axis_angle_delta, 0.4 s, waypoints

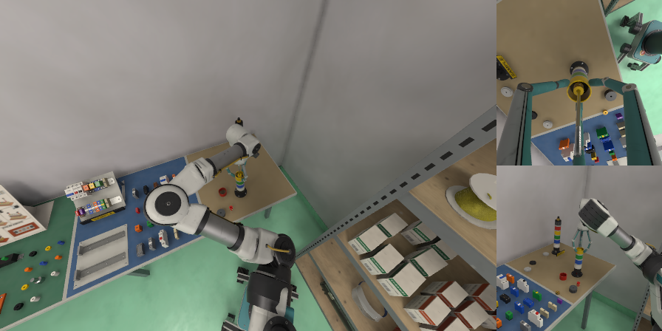R 312 -543 194, 2 0 -100, 22 98 0, 45, tips 0 -29 199, 25 14 199, -25 15 199. Base. Head -74 53. Camera 131 -78 947, 17 -58 -80, -96 -28 0

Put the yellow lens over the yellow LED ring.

position: 0.0 0.0 0.2; rotation: -0.21 0.98 -0.03 1.0; gripper: 4.8; thumb: 0.0 -0.2 0.0; index: 0.2 0.1 0.0; middle: -0.2 0.1 0.0
base: 0.0 0.0 0.0
